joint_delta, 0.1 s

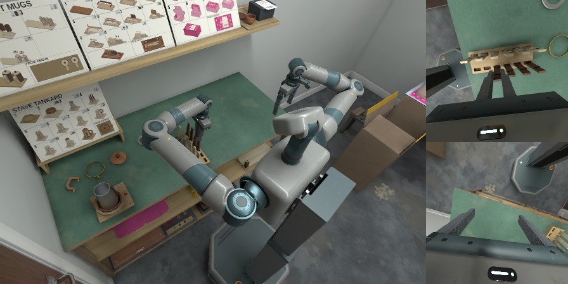R joints 51 89 -24 136 -71 109 -130, 337 -449 296, 0 0 -100, 0 100 0, 128. L joints 96 9 -101 94 93 -85 -17, 574 -27 149, 2 10 -99, 98 -19 0, 21. Torso joints 753. Base. Camera -87 575 1226, 42 -46 -78, -69 -72 6

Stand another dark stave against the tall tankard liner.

R499501499500500499500500 L549503530498551464490479 B500500500
